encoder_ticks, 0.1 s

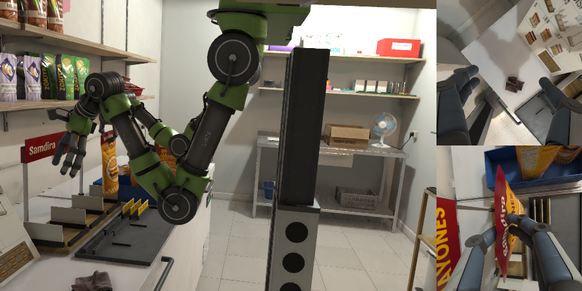R joints 17 31 95 -3 -72 155, 689 -458 1206, 14 -37 -92, -99 -2 -15, 0, tips 0 -9 148, 12 4 147, -12 5 146. L joints 1 12 138 16 -107 136, 511 236 1252, 26 27 -93, 71 -70 -1, 102, tips 0 61 145, 12 -59 147, -12 -59 147. Torso joints 798. Base. Camera 26 1058 1477, 10 -98 -17, -99 -11 6
2242,2395,3124,2018,1225,3809,0,0,-9,148,12,4,147,-12,5,146,2060,2186,3622,2225,827,3601,102,0,61,145,12,-59,147,-12,-59,147,798,0,0,2048

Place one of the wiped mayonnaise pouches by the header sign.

2225,2427,3022,2004,1357,3846,0,0,17,134,12,-13,138,-12,-11,139,2062,2185,3624,2227,826,3601,103,0,61,145,12,-60,147,-12,-59,147,799,0,0,2048
